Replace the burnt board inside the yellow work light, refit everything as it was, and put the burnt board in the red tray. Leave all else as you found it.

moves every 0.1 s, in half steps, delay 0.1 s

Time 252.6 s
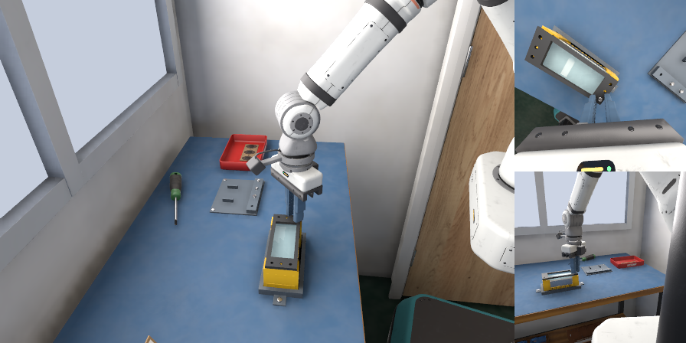C532 R516623401500600500439500579015e583501408

R500500500498370500500
R500500500500372500500
R500500500500372500500
R502500500500380500500
R502500500500420500500
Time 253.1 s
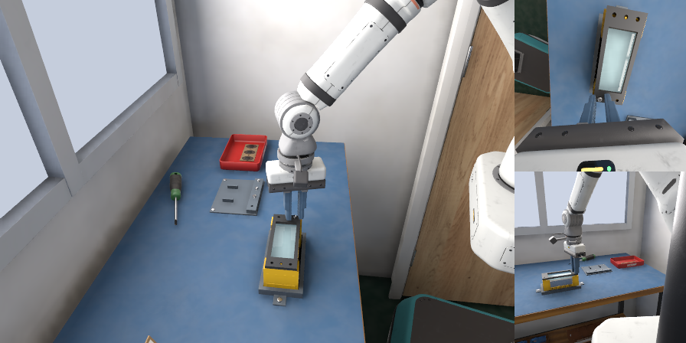C532 R516623401500600500405500468015e583501409

R500498500500466500500
hold
R500500500
hold
hold
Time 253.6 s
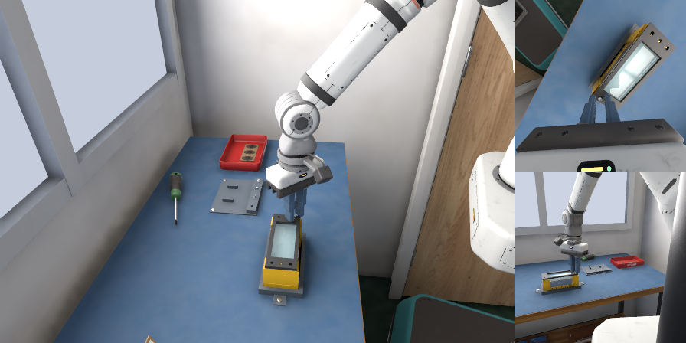C532 R516623401500600500416500446015e583501408

R500500500500550500485
R500500500500600500500
R500500500500628500500
R500498500500628500500
R500498500502628500500
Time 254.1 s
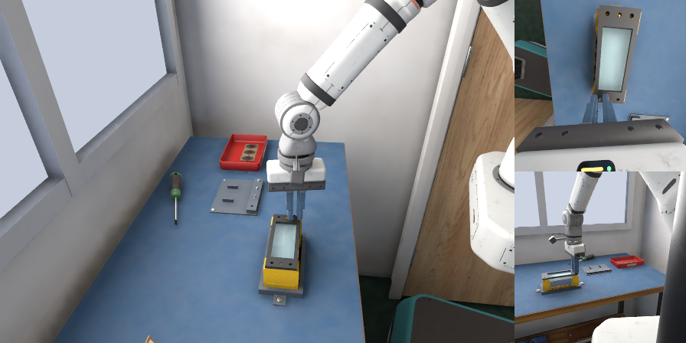C532 R516623401500600500402500520008e583501409

R500498500502630500500
R500498500502630500500
R500498500500630502500
R500500500500628502500
R500500500500628500500
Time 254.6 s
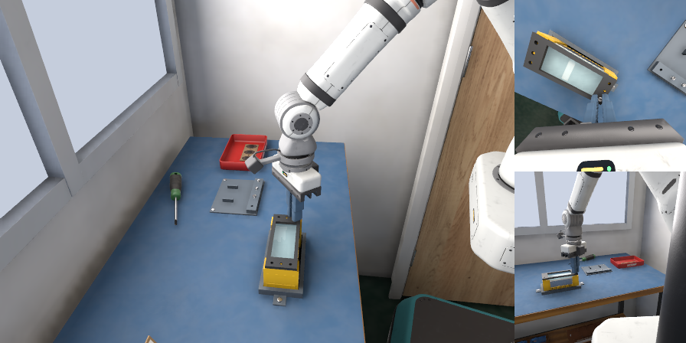C532 R516623401500600500476500597008e583501409

R500500500500628500500
R500500500502630500500
R500500500502630500500
R500500500502630500500
R500500500500628502500
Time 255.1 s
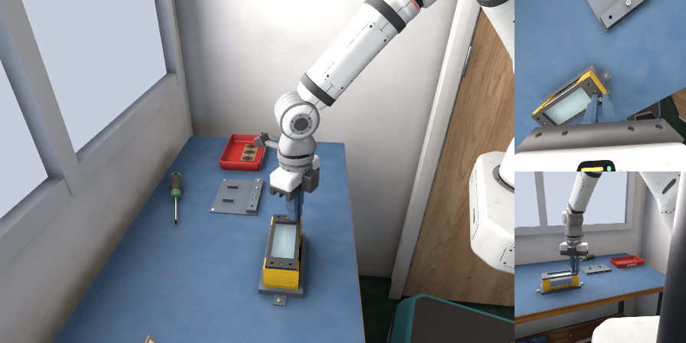C532 R516623401500600500577500564008e583501408

R500500500502628502500
R500500500500630500500
R500500500500630500500
R500500500500630500500
R500500500502628500500
